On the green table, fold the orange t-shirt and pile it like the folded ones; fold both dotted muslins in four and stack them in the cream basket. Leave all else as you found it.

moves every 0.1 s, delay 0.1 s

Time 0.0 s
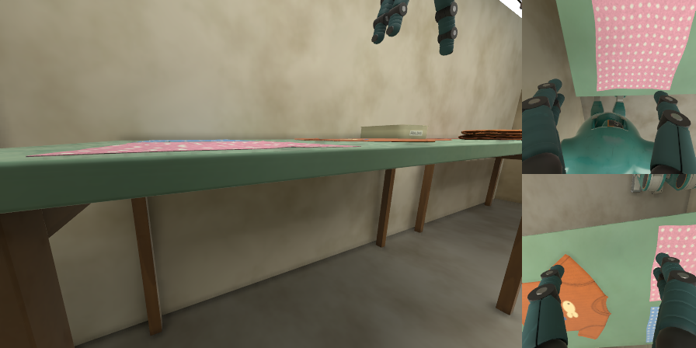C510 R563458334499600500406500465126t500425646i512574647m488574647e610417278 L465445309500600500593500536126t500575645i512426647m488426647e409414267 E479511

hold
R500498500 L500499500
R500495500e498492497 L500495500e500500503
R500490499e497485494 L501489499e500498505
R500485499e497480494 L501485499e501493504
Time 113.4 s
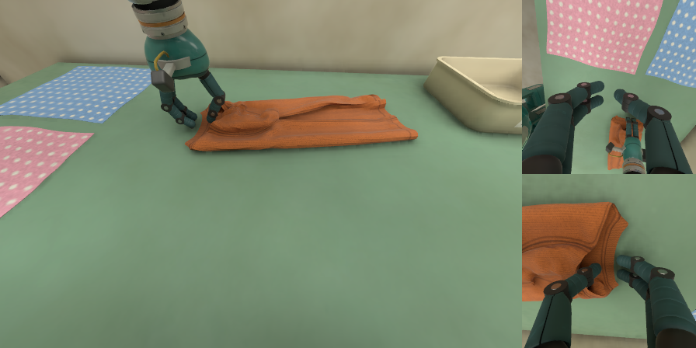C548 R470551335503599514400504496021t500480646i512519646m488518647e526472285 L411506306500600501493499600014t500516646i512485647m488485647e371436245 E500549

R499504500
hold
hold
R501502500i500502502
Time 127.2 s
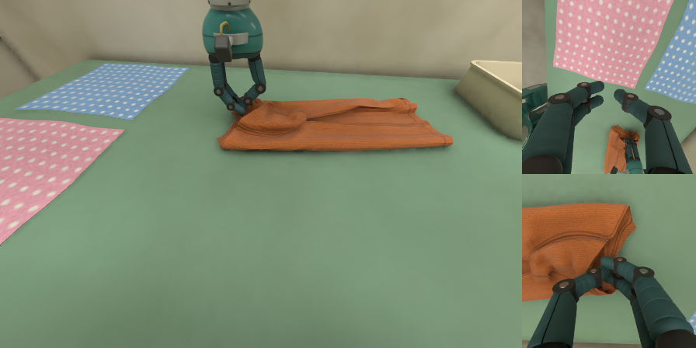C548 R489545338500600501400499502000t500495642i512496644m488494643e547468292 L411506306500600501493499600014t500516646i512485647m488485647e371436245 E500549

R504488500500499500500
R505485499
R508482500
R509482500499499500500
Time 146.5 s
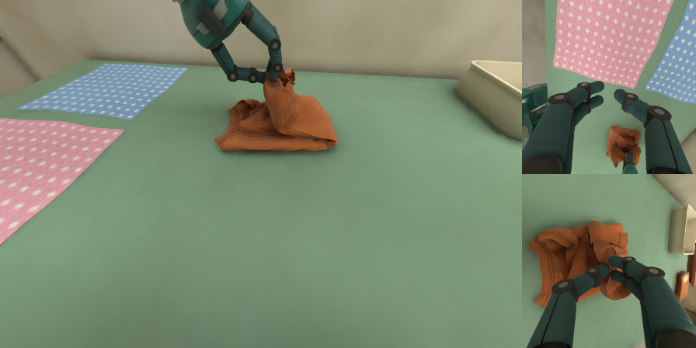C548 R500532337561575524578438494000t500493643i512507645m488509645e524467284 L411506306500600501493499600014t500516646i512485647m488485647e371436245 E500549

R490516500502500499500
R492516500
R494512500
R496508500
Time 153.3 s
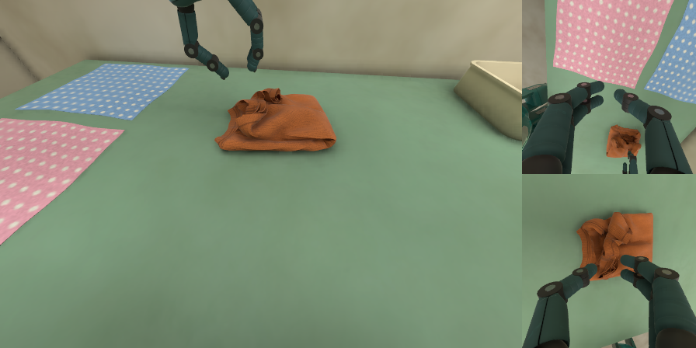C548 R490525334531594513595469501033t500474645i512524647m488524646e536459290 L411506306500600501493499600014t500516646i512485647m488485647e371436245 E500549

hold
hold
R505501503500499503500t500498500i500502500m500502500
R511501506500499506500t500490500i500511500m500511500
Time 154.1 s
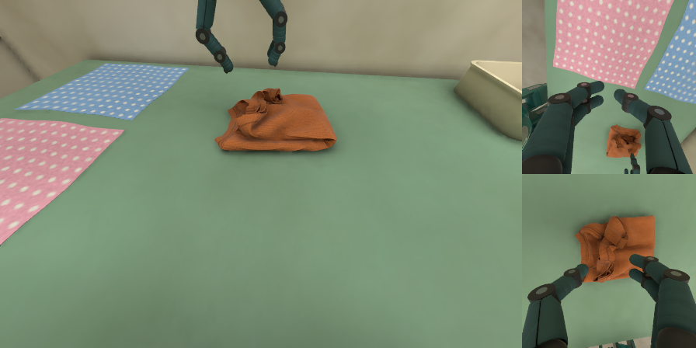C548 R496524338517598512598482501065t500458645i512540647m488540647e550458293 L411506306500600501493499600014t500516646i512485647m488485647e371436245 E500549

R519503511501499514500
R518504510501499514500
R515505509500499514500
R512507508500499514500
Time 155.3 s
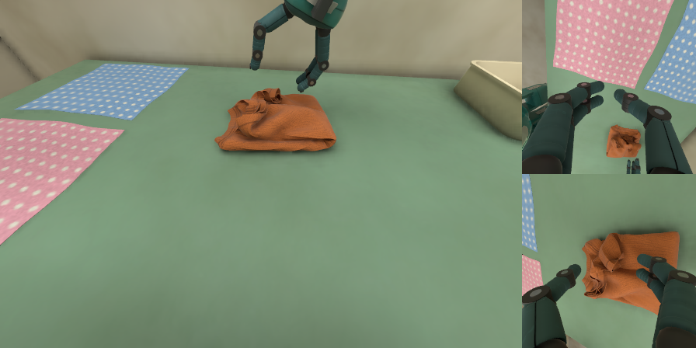C548 R509534347463592515593537506080t500451645i512548647m488548647e586474288 L411506306500600501493499600014t500516646i512485647m488485647e371436245 E500549

R495518500
R496512500
R496506500
R494502500
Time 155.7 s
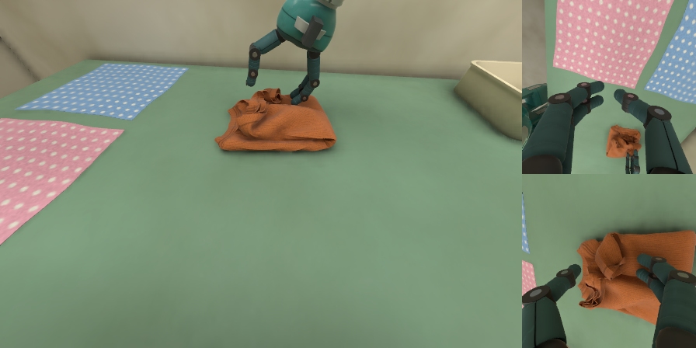C548 R507540346462592515593537506080t500451645i512548647m488548647e584477288 L411506306500600501493499600014t500516646i512485647m488485647e371436245 E500549

R490499500
R486499500
R484498501
R483498502
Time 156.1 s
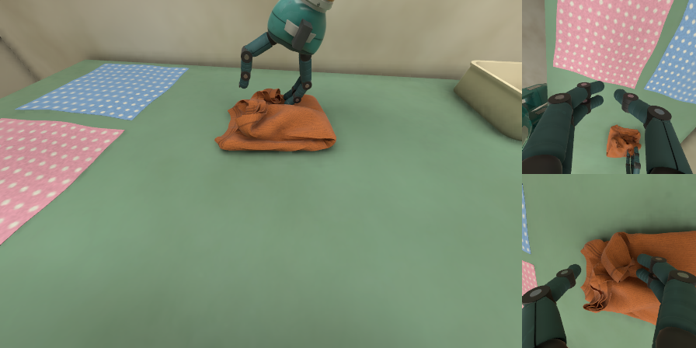C548 R502541346462592515593537506080t500451645i512548647m488548647e579477289 L411506306500600501493499600014t500516646i512485647m488485647e371436245 E500549

R483497502
R484496502
R484494502
R484493502
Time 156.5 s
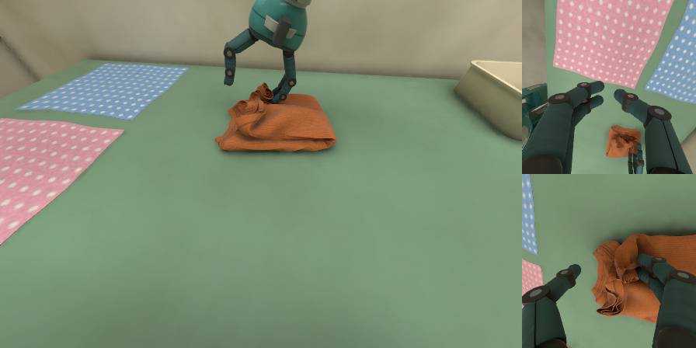C548 R496539347463592515593537506080t500451645i512548647m488548647e574477290 L411506306500600501493499600014t500516646i512485647m488485647e371436245 E500549

R485493503
R484495504
R484498504
R484499503
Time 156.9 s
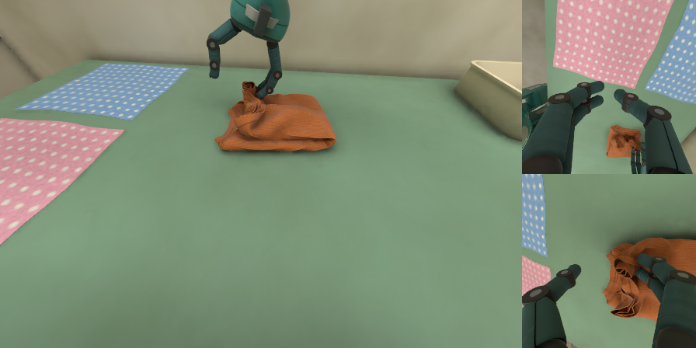C548 R488537349463592514593537506080t500451645i512548647m488548647e565475292 L411506306500600501493499600014t500516646i512485647m488485647e371436245 E500549

R484500504
R485501504
R487502503
R489503503
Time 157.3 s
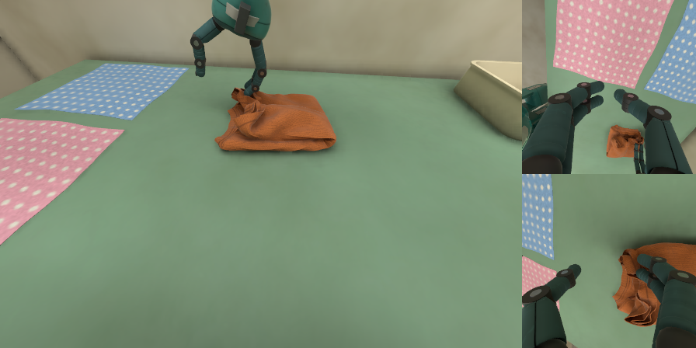C548 R481537350463592514593537506080t500451645i512548647m488548647e557475292 L411506306500600501493499600014t500516646i512485647m488485647e371436245 E500549

R490504502
R492505502
R493506502
R495507501
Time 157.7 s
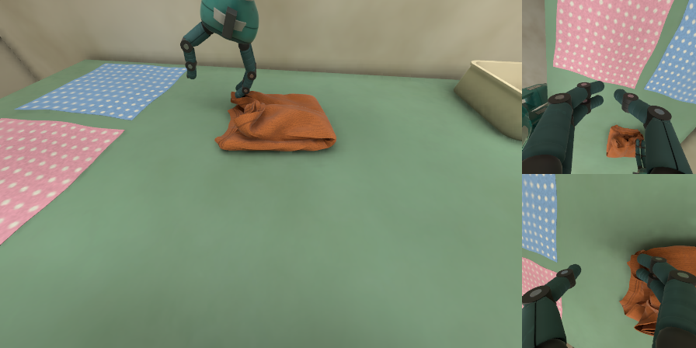C548 R477539351462592514593537506080t500451645i512548647m488548647e553476291 L411506306500600501493499600014t500516646i512485647m488485647e371436245 E500549

R497506500
R499504500
R499502500
hold
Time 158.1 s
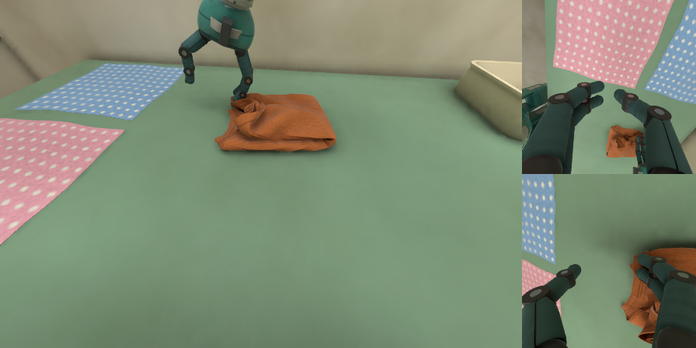C548 R476541351463592514593537505080t500451645i512548647m488548647e551477291 L411506306500600501493499600014t500516646i512485647m488485647e371436245 E500549

hold
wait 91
R500496500499500500500
R501491500497499500500
R501486499495499500500
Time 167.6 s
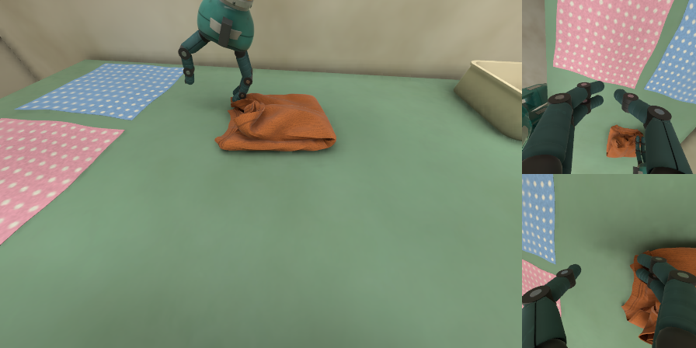C548 R476541351462592514593537505080t500451645i512548647m488548647e550477291 L411506306500600501493499600014t500516646i512485647m488485647e371436245 E500549

R502484498494499500500
R505484497495499500500
R508486496497499500500
R511488492
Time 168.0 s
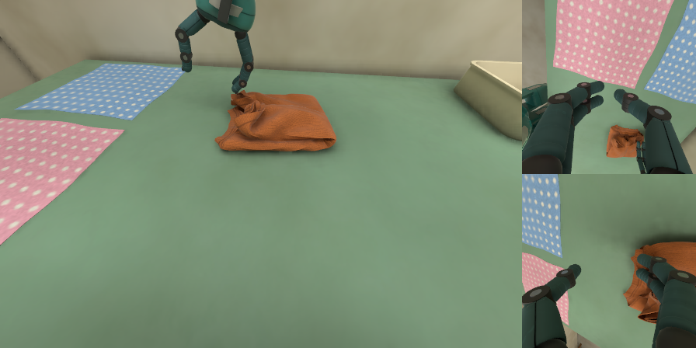C548 R477534350462592506593538504080t500451645i512548647m488548647e549473291 L411506306500600501493499600014t500516646i512485647m488485647e371436245 E500549

R514490489499500500500
R518492486
R520493485
R519495485
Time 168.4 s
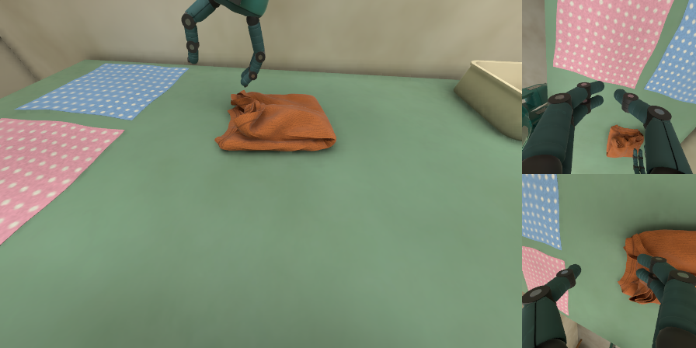C548 R484529345462592505593538504080t500451645i512548647m488548647e564471292 L411506306500600501493499600014t500516646i512485647m488485647e371436245 E500549

R518498485
R519501486
R520504486
R519507485
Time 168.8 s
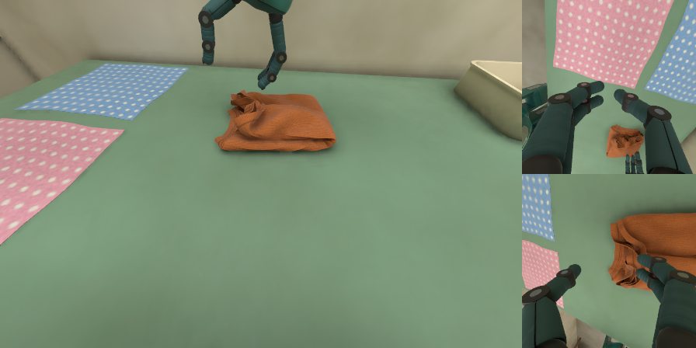C548 R491528339462592505593538504080t500451645i512548647m488548647e573471291 L411506306500600501493499600014t500516646i512485647m488485647e371436245 E500549

R517509486
R512511489
R507512493
R502515496
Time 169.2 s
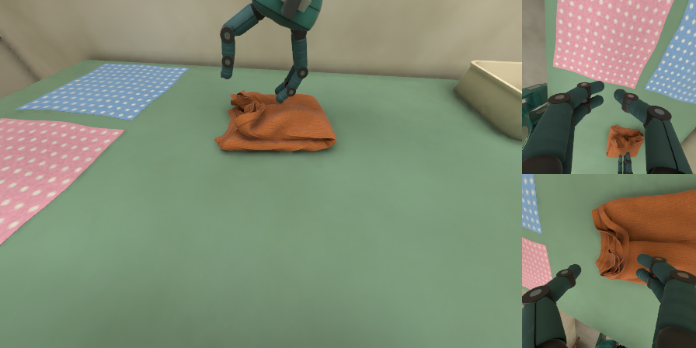C548 R499533333462592505593538504080t500451645i512548647m488548647e583474288 L411506306500600501493499600014t500516646i512485647m488485647e371436245 E500549

R498516498
R496514499
R496511500
R496506500
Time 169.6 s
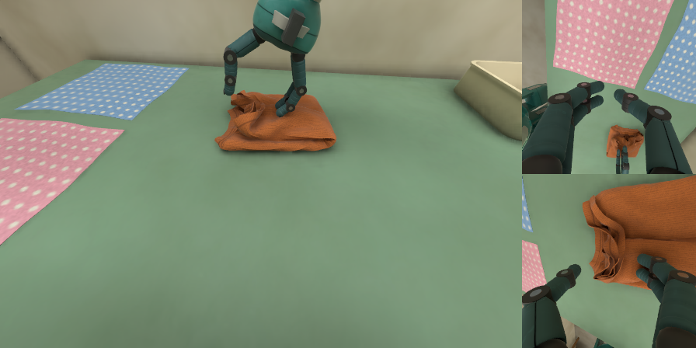C548 R498539332462592505593538504080t500451645i512548647m488548647e582477288 L411506306500600501493499600014t500516646i512485647m488485647e371436245 E500549

R495502500
R492500500
R489499500
R488499499
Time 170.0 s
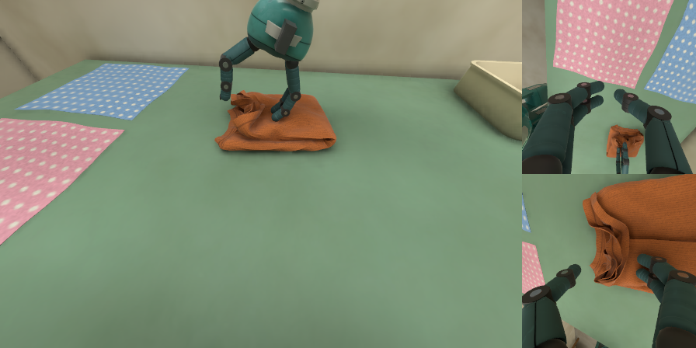C548 R495540332462592505593538504080t500451645i512548647m488548647e579478289 L411506306500600501493499600014t500516646i512485647m488485647e371436245 E500549

R487500499
R488500499
R488500499
R488500499
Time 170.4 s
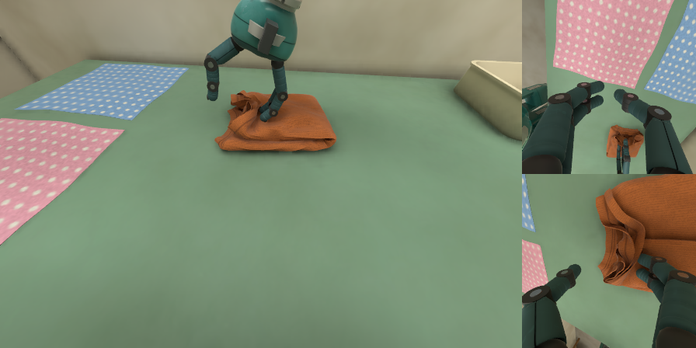C548 R490540332462593505593538504080t500451645i512548647m488548647e575478290 L411506306500600501493499600014t500516646i512485647m488485647e371436245 E500549

R487501499
R488501499
R488501498
R488502497
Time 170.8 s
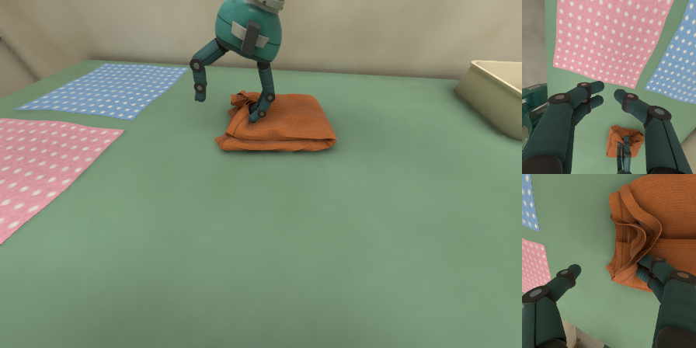C548 R484540331462593505593538504080t500451645i512548647m488548647e570478290 L411506306500600501493499600014t500516646i512485647m488485647e371436245 E500549

R489503497
R489504498
R489505498
R489506497
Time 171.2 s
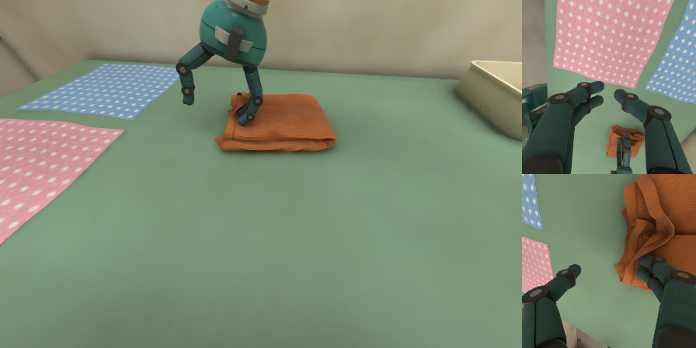C548 R480541330462593505593538504080t500451645i512548647m488548647e567479291 L411506306500600501493499600014t500516646i512485647m488485647e371436245 E500549

R490506498
R493504498
R495503499
hold
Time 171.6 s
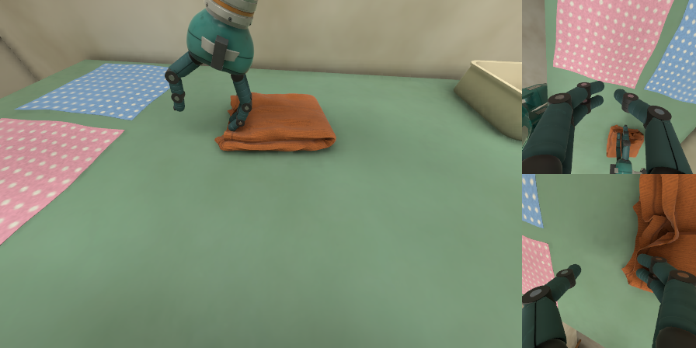C548 R476544329462593505593537504080t500451645i512548647m488548647e563480290 L411506306500600501493499600014t500516646i512485647m488485647e371436245 E500549

hold
R500500499
hold
hold
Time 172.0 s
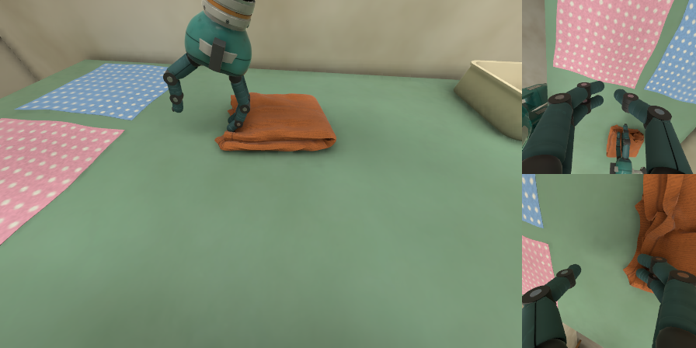C548 R475544329462592505593538504080t500451645i512548647m488548647e563480290 L411506306500600501493499600014t500516646i512485647m488485647e371436245 E500549

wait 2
R500495500t500504500i500498500m500497500
R501489500t500512500i500489500m500489500
R502482500t500513500i500488500m500488500
R503479500t500510500i500488500m500489500
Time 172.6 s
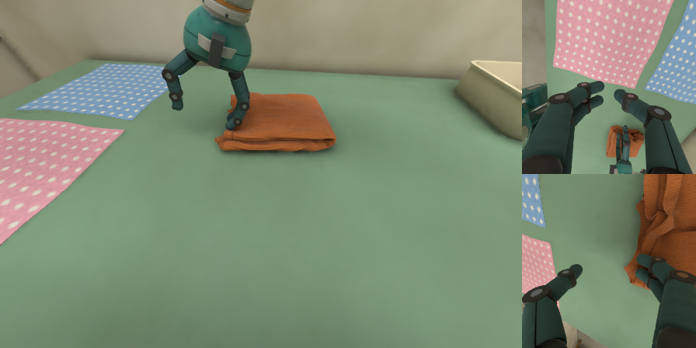C548 R476541329462592505593538504067t500458645i512542647m488542647e564478291 L411506306500600501493499600014t500516646i512485647m488485647e371436245 E500549

R504479500500500498500t500503500i500498500m500497500
R507481500499500496500t500511499i500492499m500491499
R512482502499500495500t500503500i500497500m500497500
R518484505499500494500t500510499i500491499m500492499
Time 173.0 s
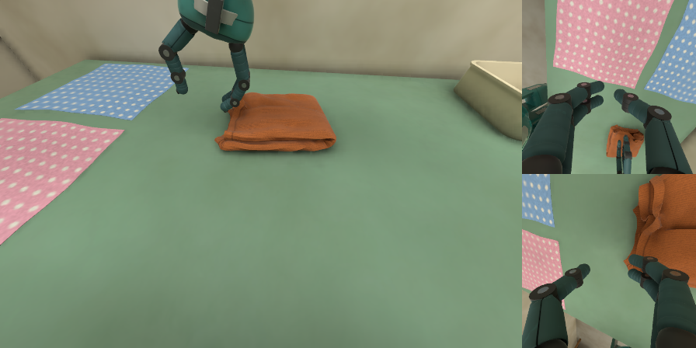C548 R478532329466594504594534504048t500468645i512533646m488533646e565472292 L411506306500600501493499600014t500516646i512485647m488485647e371436245 E500549

R523486507498500494500t500497500i500501500m500501500
R528488509498500494500i500502500
R530489510499500493500t500495501
R531491510499500493500
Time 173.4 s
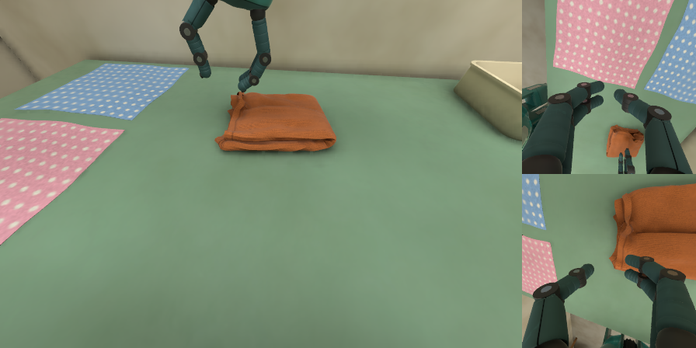C548 R489526332474597503597525503047t500468645i512532646m488532646e569467293 L411506306500600501493499600014t500516646i512485647m488485647e371436245 E500549

R531494509498500493500
R531496508498500493500
R528498506499500494500
R527500505500500495500
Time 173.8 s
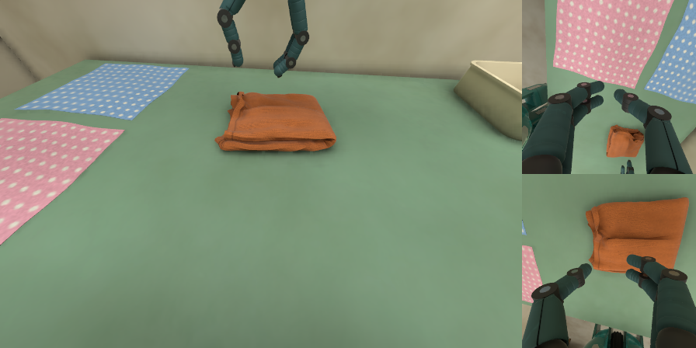C548 R501524336483599501599517503049t500466646i512533646m488532646e572464292 L411506306500600501493499600014t500516646i512485647m488485647e371436245 E500549

R527502503500500495500
R528504503500500495500
R527505503500500495500
R527506503500500495500
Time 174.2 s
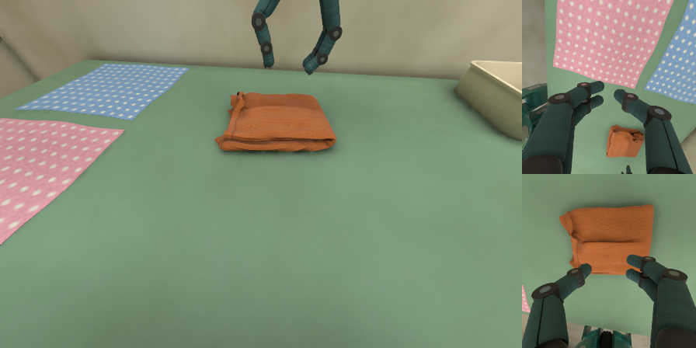C548 R513525337491600501600509502049t500466646i512533646m488532646e578463291 L411506306500600501493499600014t500516646i512485647m488485647e371436245 E500549

R525507502500500495500
R522508501500500496500
R517506501500500497500
R512505500500500498500
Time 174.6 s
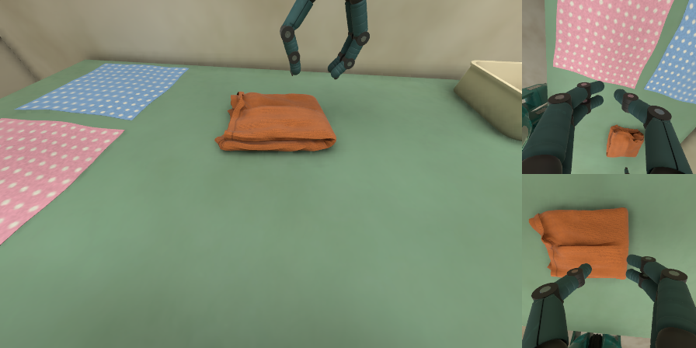C548 R524527338497600501600503502049t500466646i512533646m488532646e583463290 L411506306500600501493499600014t500516646i512485647m488485647e371436245 E500549

hold
R502501500
hold
hold
R500503500t500503500i500497500m500497500
